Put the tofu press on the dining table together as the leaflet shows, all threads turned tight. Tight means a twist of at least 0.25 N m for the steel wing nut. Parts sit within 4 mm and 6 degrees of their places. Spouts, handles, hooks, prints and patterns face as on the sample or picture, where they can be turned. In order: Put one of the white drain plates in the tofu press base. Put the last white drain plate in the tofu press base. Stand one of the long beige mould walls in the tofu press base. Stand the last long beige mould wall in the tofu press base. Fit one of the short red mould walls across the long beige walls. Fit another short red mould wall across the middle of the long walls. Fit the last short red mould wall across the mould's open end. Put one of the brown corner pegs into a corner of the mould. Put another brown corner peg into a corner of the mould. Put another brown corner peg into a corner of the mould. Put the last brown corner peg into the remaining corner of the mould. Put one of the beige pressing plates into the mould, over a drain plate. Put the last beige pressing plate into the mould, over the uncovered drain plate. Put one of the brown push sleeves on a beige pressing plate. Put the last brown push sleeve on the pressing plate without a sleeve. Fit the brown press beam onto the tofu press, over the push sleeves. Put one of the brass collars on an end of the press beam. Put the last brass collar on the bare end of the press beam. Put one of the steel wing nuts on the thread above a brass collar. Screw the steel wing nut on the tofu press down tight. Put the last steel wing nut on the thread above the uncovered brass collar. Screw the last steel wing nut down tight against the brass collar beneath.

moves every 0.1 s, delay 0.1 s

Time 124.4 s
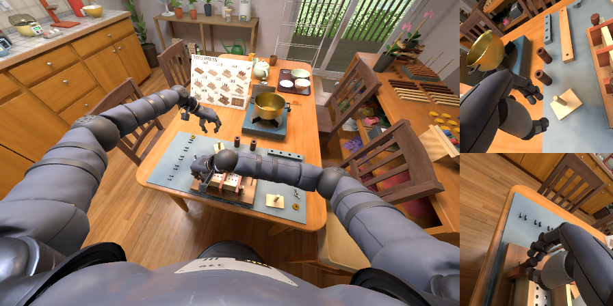C555 R472648321496600501413496549017t514529624i525562625m507562625r490543556l478541551e574603294 L478641382499600500402499480030t515476624i524431626m507431625r490460566l478461559e417575313

R514474497500497500500r500499504l501499505 L516526496501496499500
R526476495500494500500 L507519498501497500500e506506501
R539481492500491499500r500500502l500500503 L502510499e503501501
R548486490500489499500r500500502l500500502 L501502500500500500500e501501500
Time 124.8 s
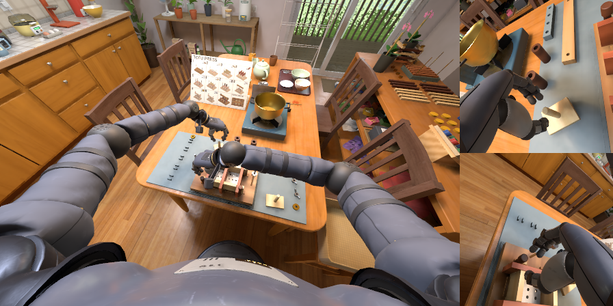C555 R478638320496600501411496545030t514524624i524570625m507569625r490540562l479540557e581598296 L486653380500600500404500472030t515476624i524431626m507431625r490460566l478461559e422581312

R552490490499488499500r500500502l500500502
R553495489499488499500r500500502e550479481
R554498490500488499500r500500502
R554500489499488499500r500500502
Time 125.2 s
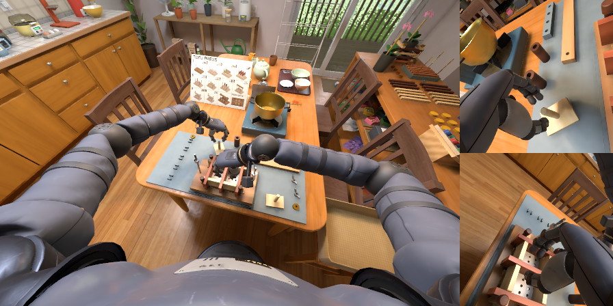C555 R500633316497600501404497529030t514524624i524570625m507569625r490540564l478540559e602590290 L486653380500600500404500472030t515476624i524431626m507431625r490460566l478461559e422581313

R554501489499488499500
R554502490500488499500
R553504490500488499500
R553506489499488499500
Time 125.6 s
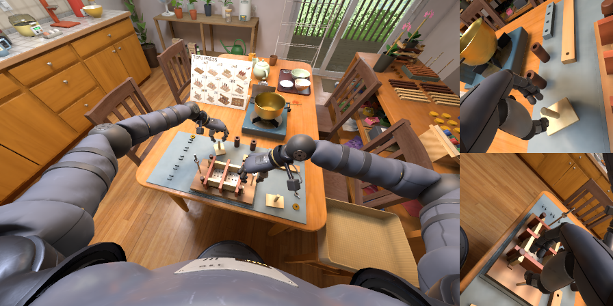C555 R524633311498600501401498511030t514524624i524570625m507569625r490540566l478540559e620582276 L486654380500600500404500472030t515476624i524431626m507431625r490460566l478461559e422581313

R550509490499488499500
R545511491500489499500
R533514494500492499500
R519515497500495499500
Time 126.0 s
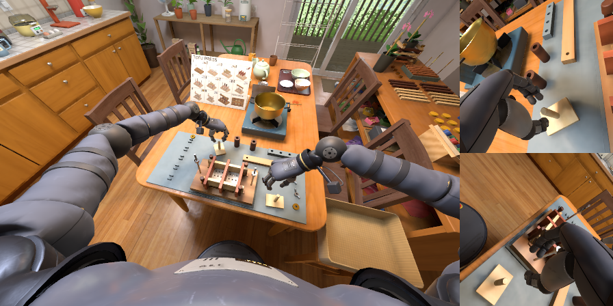C555 R546637307499600500400499494030t514524624i524570625m507569625r490540566l478540559e630577262 L486654380500600500404500472030t515476624i524431626m507431625r490460566l478461559e422581313

R508510499
hold
R500500500
hold
